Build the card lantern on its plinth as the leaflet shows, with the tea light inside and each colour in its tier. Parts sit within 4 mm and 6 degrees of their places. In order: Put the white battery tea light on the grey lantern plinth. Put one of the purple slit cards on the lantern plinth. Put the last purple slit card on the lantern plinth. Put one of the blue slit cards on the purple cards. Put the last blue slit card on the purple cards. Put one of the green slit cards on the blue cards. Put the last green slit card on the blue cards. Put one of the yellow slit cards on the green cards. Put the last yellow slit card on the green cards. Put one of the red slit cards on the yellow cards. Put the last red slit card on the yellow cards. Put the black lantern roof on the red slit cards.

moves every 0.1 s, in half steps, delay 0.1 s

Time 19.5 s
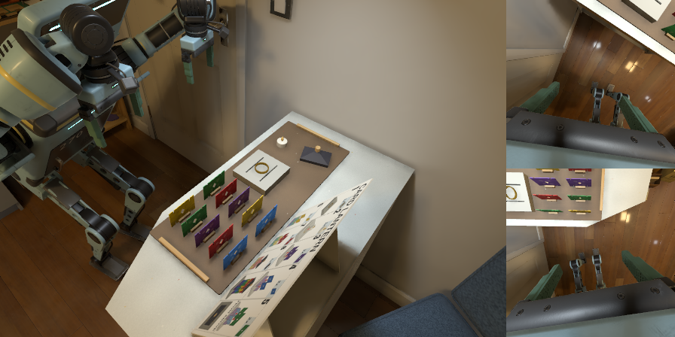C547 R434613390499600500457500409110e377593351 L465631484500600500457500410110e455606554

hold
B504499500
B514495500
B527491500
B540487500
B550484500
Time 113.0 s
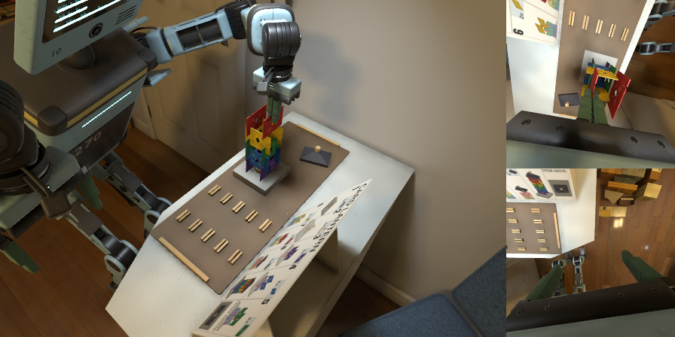C547 R436605318499600500457500410110e371586293 L521628422500600500422500562001e500590493

L500512500
L502510499
L502510499
L500512500
L498510501
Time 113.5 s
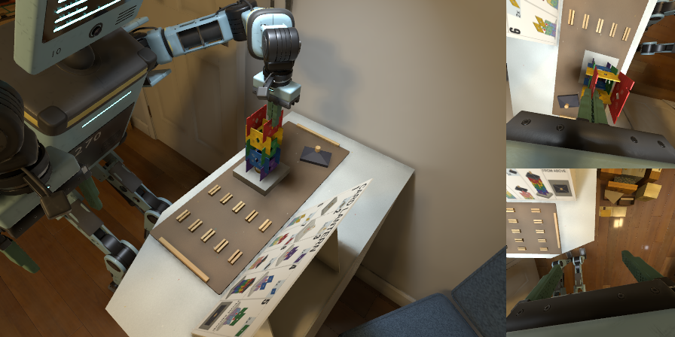C547 R436605318499600500457500410110e371586293 L521632422500600500422500562001e500592494

L500508500
L500506500
hold
hold
hold
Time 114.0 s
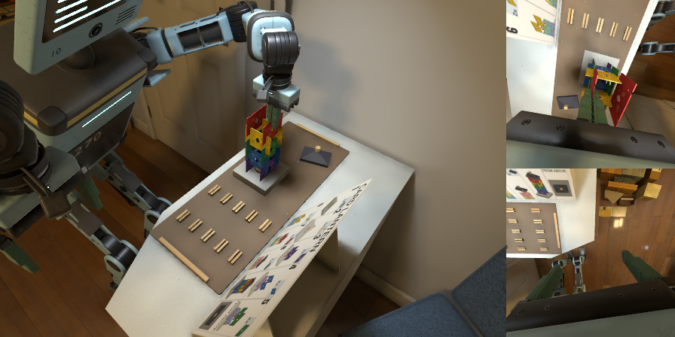C547 R436605318499600500457500410110e371586293 L521633422500600500422500562001e500592494

L500502500500500500516
hold
hold
hold
L500486500
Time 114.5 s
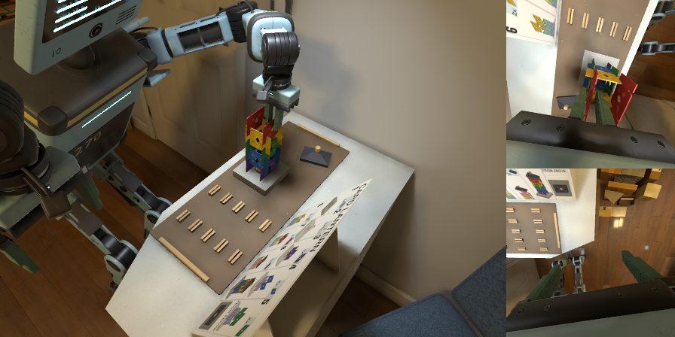C547 R436605318499600500457500410110e371586293 L521633422500600500422500562017e500593494

L502462499
L510446505e492470494
L527442516
L546460529500500500517
L566490539
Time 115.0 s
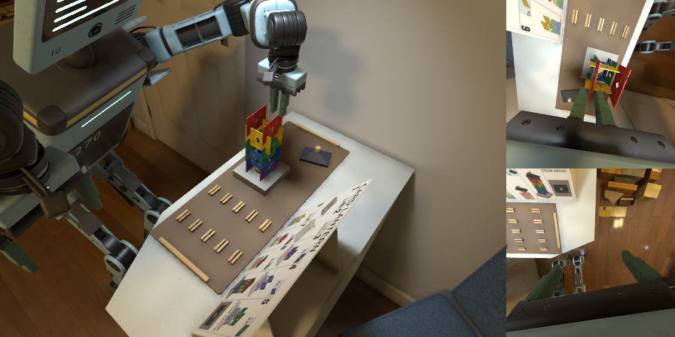C547 R436605318499600500457500410110e371586293 L526621425500600500422500562017e499587493

L580518547
L578542547
L573558545
L569568540e507528508
L561576536e508532506
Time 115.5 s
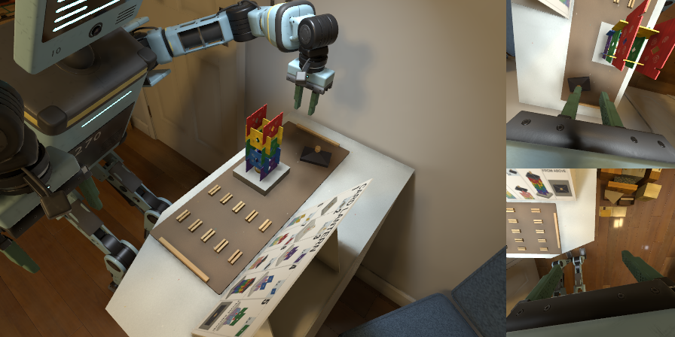C547 R436605318499600500457500410110e371586293 L547633437499600500422500562034e500594496

L553582532e510536503
L548588528e506536504
L540592524
L532592521
L526590514
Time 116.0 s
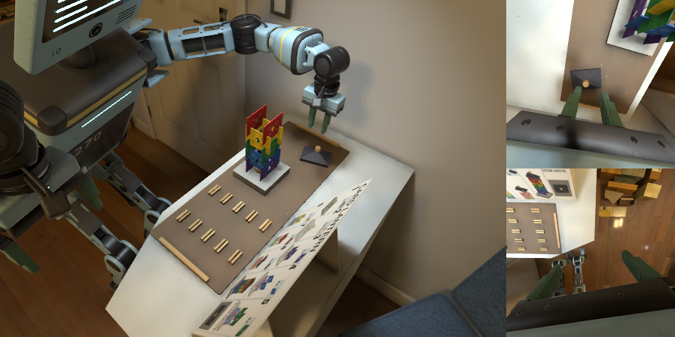C547 R436605318499600500457500410110e371586293 L559657445500600500422499562034e502606497

L520578510
L513558506
L505532502
L503514501
L500502500
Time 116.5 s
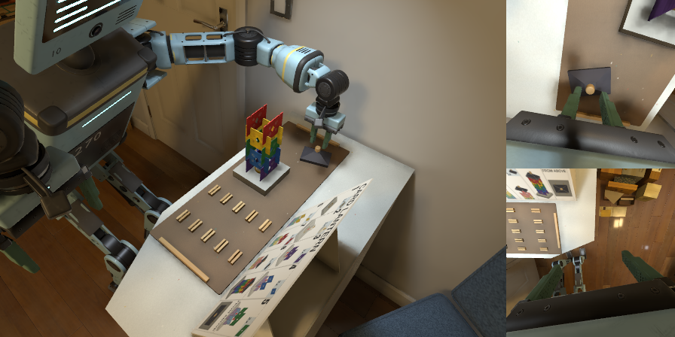C547 R436605318499600500457500410110e371586293 L562671447500600500422500562034e503612496

hold
hold
L500500500
L500502500
L500516500
L500528500
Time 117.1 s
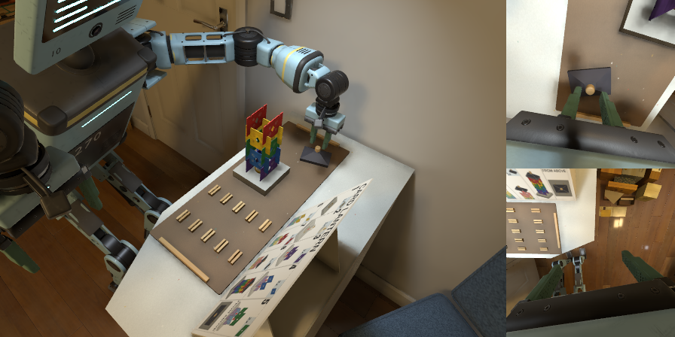C547 R436605318499600500457500410110e371586293 L562672447500600500421500562034e503613496

L502530499
L502524499
L500512500
hold
hold
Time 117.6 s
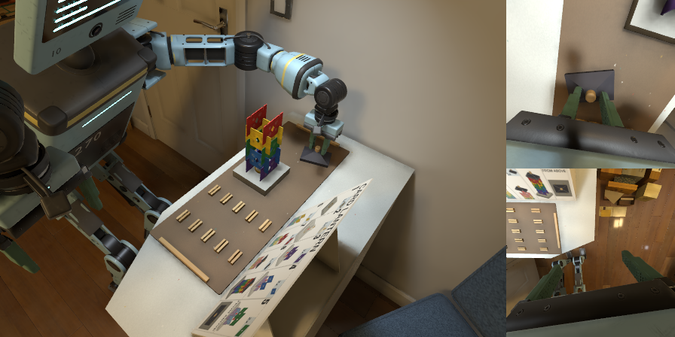C547 R436605318499600500457500410110e371586293 L562677447500600500422500562034e503615495

L500500500500500500466
hold
hold
hold
L500496500500498500500
L500476500500492500500e500480500
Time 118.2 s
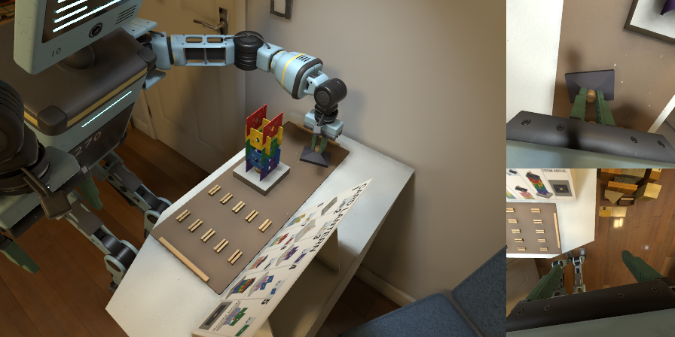C547 R436605318499600500457500410110e371586293 L562677447500600500421500562016e503615495

L500452500500486500500
L495426498500476500500
L490410497501468502500
L488402496500464500500
L485402493500462500500
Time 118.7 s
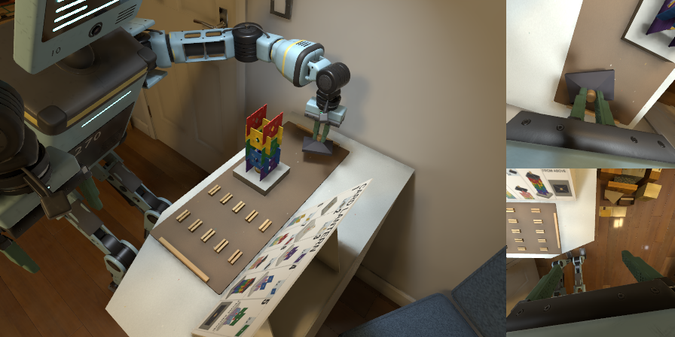C547 R436605318499600500457500410110e371586293 L561659446500600500410500544016e502606496

L478402491501464502500e492448496
L473404488501464502500
L468406486500464500500
L463410483500464500500
L453414480500464500500
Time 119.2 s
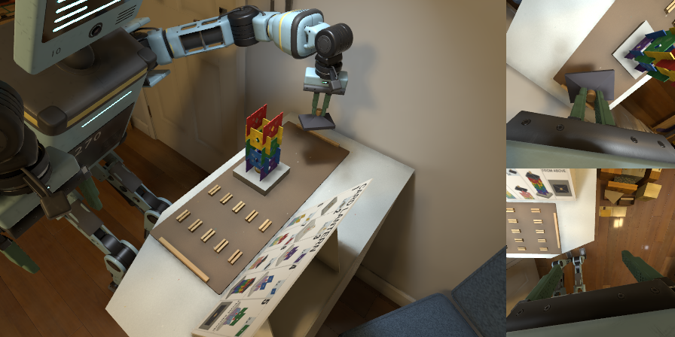C547 R436605317499600500457500410110e371586293 L555635443500600500401500513016e501595496

L446420478501462502500e487456498
L438428475501462502500
L430440469500464500500
L420458464500464500500
L414476464501464502500
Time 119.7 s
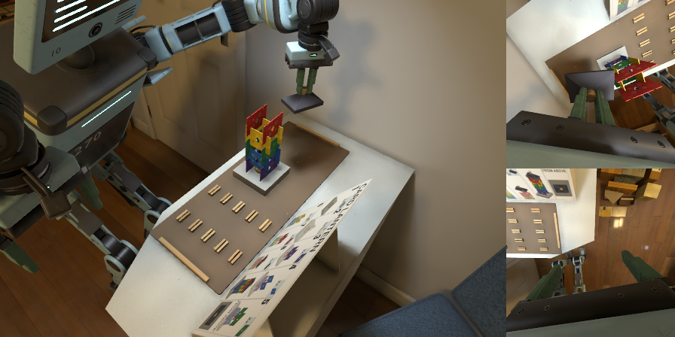C547 R436605318499600500457500410110e371586293 L537613436501600500403501475016e497584496

L414496464501464502500e493486504
L421512466498468501500e496490506
L440520474498476501500e498496505
L463518483499482503500
L480512492
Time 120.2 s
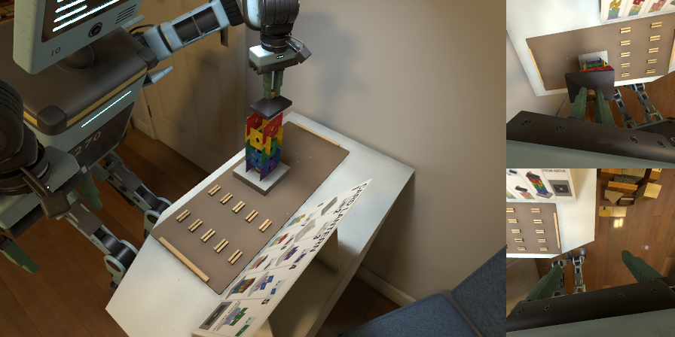C547 R436605318499600500457500410110e371586293 L517614427501600500414501448016e496581497

hold
L499500498500500500500
L502500499
hold
L502506499499500498500
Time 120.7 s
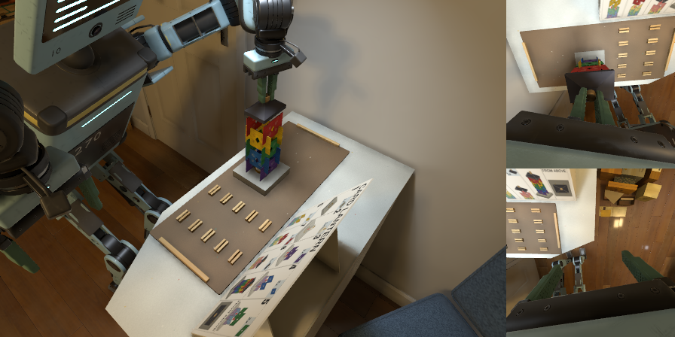C547 R436605318499600500457500410110e371586293 L516615426500600500416500446016e496581497

L502510499
L500510500
L500510500
L500510500
L500510500
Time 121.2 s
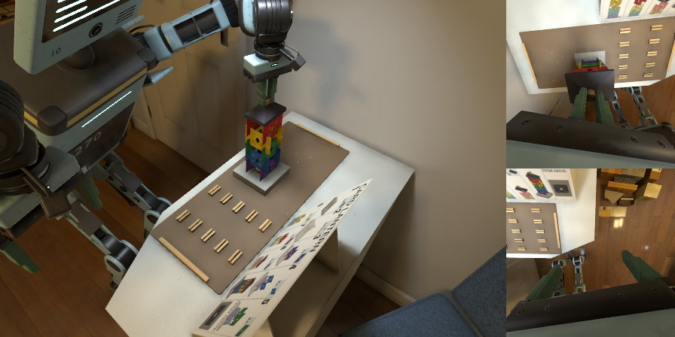C547 R436605318499600500457500410110e371586293 L516618426501600500416501446016e496583498

L500510500
L500510500
L500512500
L501512502
hold
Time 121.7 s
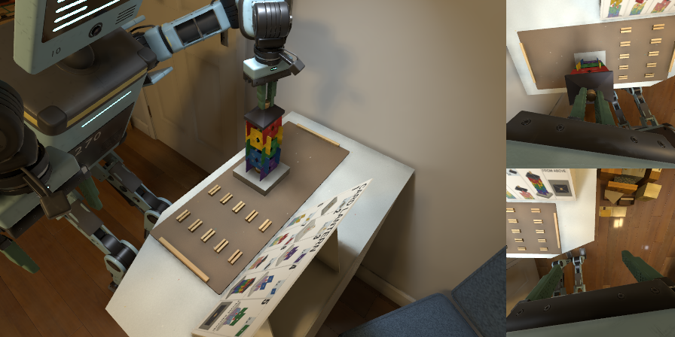C547 R436605318499600500457500410110e371586293 L515620426501600500416501446016e497584498

L500500500
L502500499
hold
hold
hold
hold
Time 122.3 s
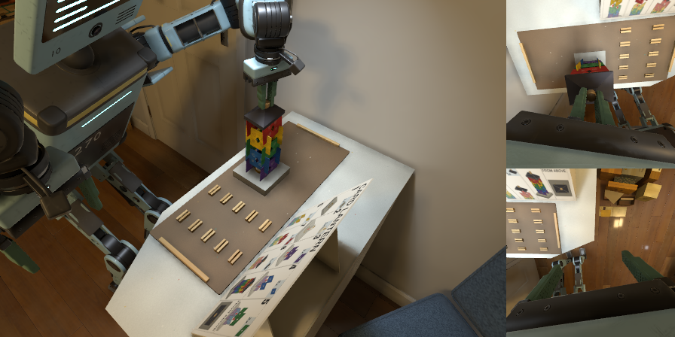C547 R436605318499600500457500410110e371586293 L516619426501600500416500446016e497584498

hold
L500500500
L500496500
L499496503
L497498503
L498500505497500499500
L499502503494498496500
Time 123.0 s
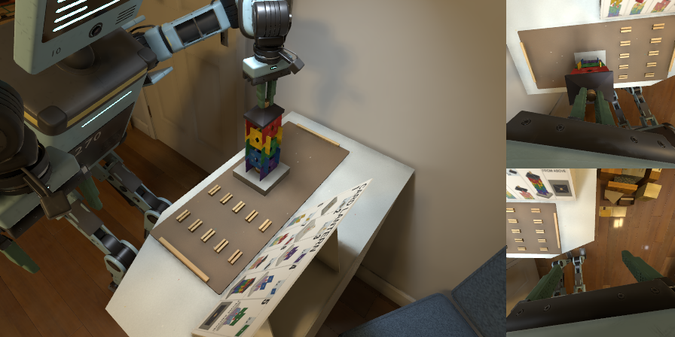C547 R436605317499600500457500410110e371586293 L515619427501600499416501446016e497584499

L499502503492498494500
L499502503492500494500
L499504503492500494500
L499504503492498494500
L499502503
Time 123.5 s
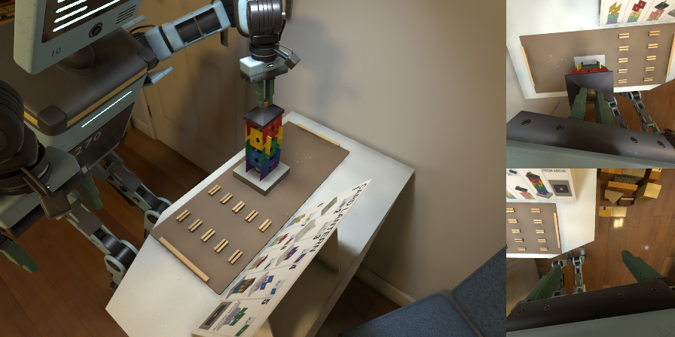C547 R436605318499600500457500410110e371586293 L515620427507599492417501445016e496585504

L498500501497500499500
hold
hold
hold
L502500499
L503500497
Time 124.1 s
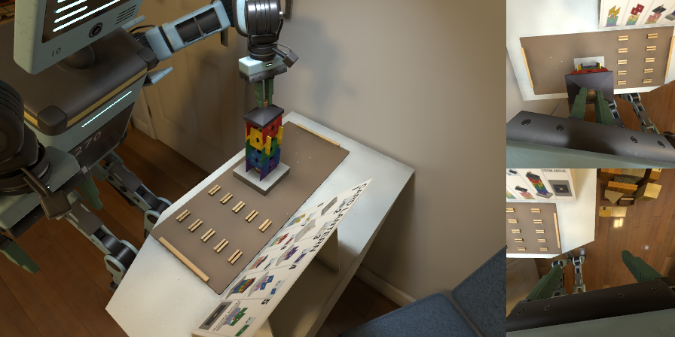C547 R436605318499600500457500410110e371586293 L515620427508599491417501445016e496585505

L502500495
L503500497
L503502497
hold
L500504500
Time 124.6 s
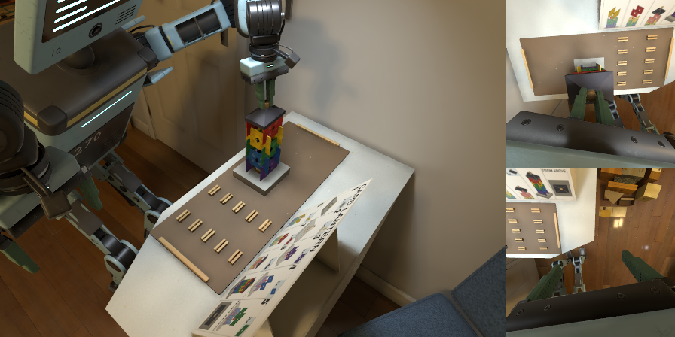C547 R436605318499600500457500410110e371586293 L516620426507599491417501445016e496586504

hold
hold
hold
L500504500500500500518
hold
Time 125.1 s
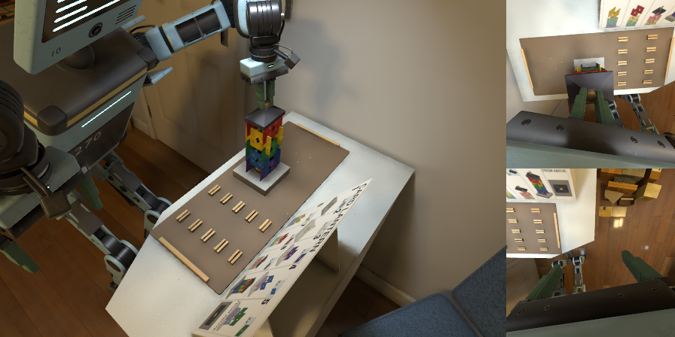C547 R436605318499600500457500410110e371586293 L515620427507599491417501445017e496586504

hold
hold
L500492500
L500472500
L496456499
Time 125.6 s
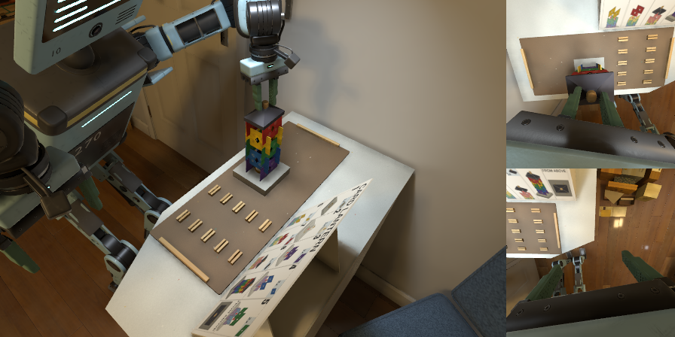C547 R436605318499600500457500410110e371586293 L516618427507599490417501445034e496585504

L478454497
L455462492e489472493
L428478487e489472493
L407492483e492478494
L403500483e492480490
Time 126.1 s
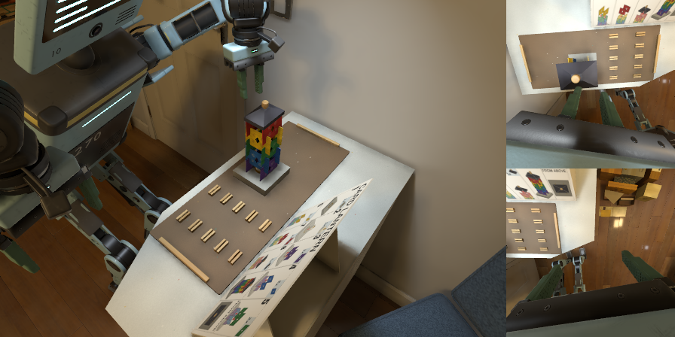C547 R436605318499600500457500410110e371585293 L500610424508599490417501445034e494578502

L414502485
L440502491
L465500495
L484500497
hold
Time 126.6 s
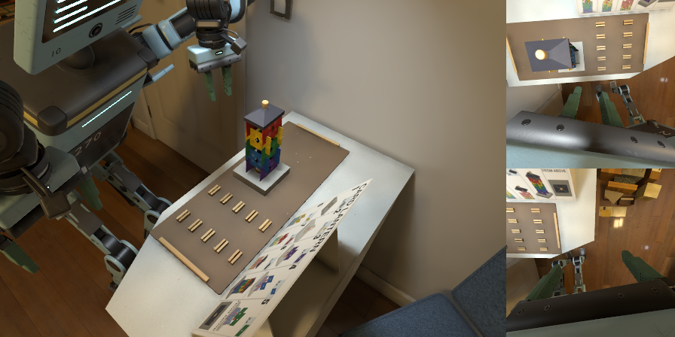C547 R436605318499600500457500410110e371586293 L486610421508599491417501445034e493576500

hold
hold
hold
hold
hold
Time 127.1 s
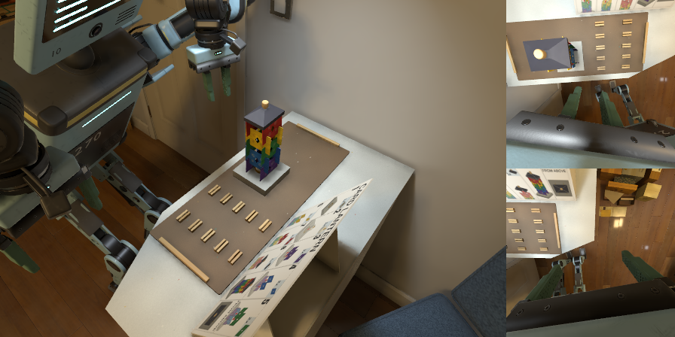C547 R436605318499600500457500410110e371586293 L486610421507599490417501445034e493575500

hold
hold
hold
hold
hold
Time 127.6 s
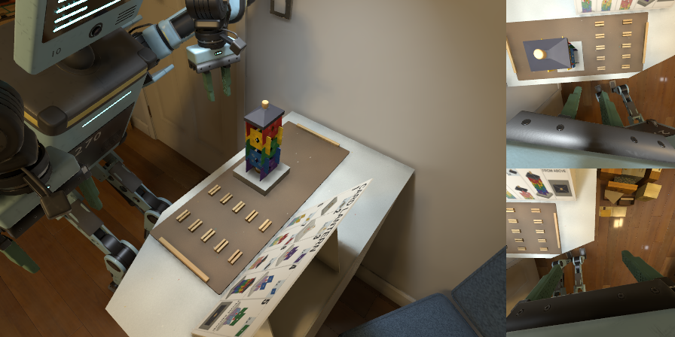C547 R436605318499600500457500410110e371586293 L486610421507599490417501445034e493575500

done
